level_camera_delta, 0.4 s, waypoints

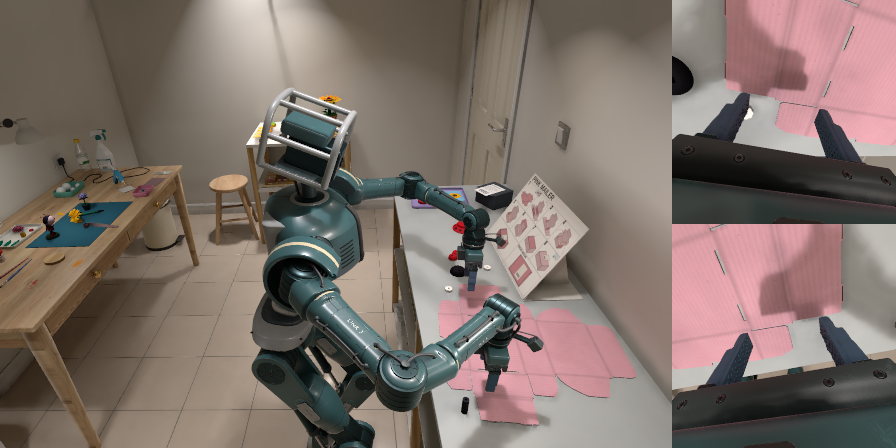R 327 849 741, 1 100 10, -14 10 -98, 80. L 381 851 1109, -2 99 -10, -15 -10 -98, 78. Base. Camera 935, -3 49 87, 100 5 0

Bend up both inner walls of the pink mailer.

R539548458500500499521 L549547529500500500522
